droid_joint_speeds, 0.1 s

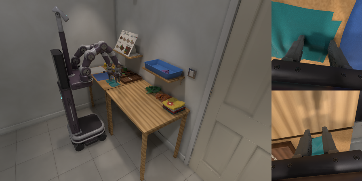R joints 5 24 23 105 13 28 -106, 423 -198 123, 1 10 -99, -100 1 -1, 27. L joints -11 42 32 83 4 24 0, 461 105 15, -1 -3 -100, 12 99 -3, 57. Torso joints 679. Base. Camera -309 -1673 951, 48 72 -50, 83 -55 2

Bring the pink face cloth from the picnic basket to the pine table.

[0.00, 0.01, 0.00, -0.01, 0.00, 0.01, 0.01, 0.71, -0.01, 0.06, 0.00, -0.04, 0.00, -0.01, 0.01, 0.39, 0.000, 0.000, 0.000, 0.00]
